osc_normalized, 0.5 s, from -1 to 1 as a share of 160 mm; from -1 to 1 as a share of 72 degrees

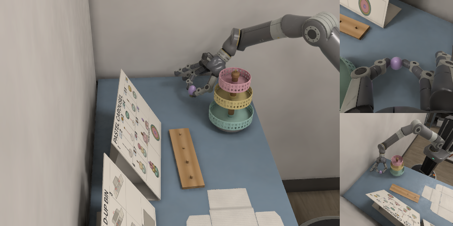R 809 -148 75, 51 51 -70, 75 -65 7, 27, tips 0 -27 175, 30 106 171, 0 24 177, -30 106 171. Base. Camera 337 1482 1245, 26 -75 -61, -94 -34 1

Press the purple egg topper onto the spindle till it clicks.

[0.001, -0.001, 0.056, 0.000, 0.000, 0.000, 0.84, 0.000, 0.000, 0.000, 0.000, 0.010, -0.010, 0.000, 0.000, 0.000, 0.000, -0.030, 0.015, 0.000, 0.000, 0.000]
